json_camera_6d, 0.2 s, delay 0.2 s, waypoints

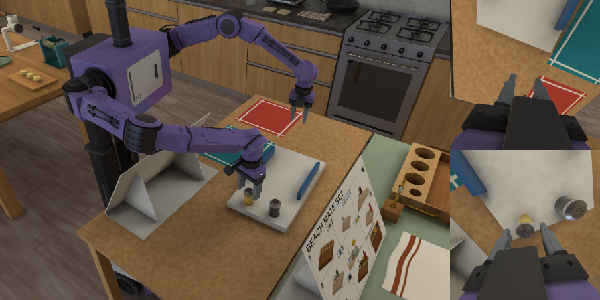R 83 140 1191, -1 79 62, 68 46 -57, 62. L 307 -132 1431, -1 79 62, -92 -24 30, 40. Base. Camera 1724, 0 -79 -61
{"right": {"position": [0.083, 0.140, 1.191], "rotation": [0.733, -0.415, 0.539, 0.680, 0.456, -0.574], "gripper": 0.062}, "left": {"position": [0.307, -0.132, 1.431], "rotation": [-0.382, 0.568, -0.729, -0.924, -0.240, 0.298], "gripper": 0.040}, "base": [0.000, 0.000, 0.000]}

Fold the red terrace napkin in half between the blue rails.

{"right": {"position": [0.084, 0.084, 1.178], "rotation": [0.740, -0.410, 0.534, 0.673, 0.454, -0.584], "gripper": 0.059}, "left": {"position": [0.305, -0.126, 1.431], "rotation": [-0.453, 0.548, -0.703, -0.891, -0.283, 0.354], "gripper": 0.045}, "base": [0.000, 0.000, 0.000]}
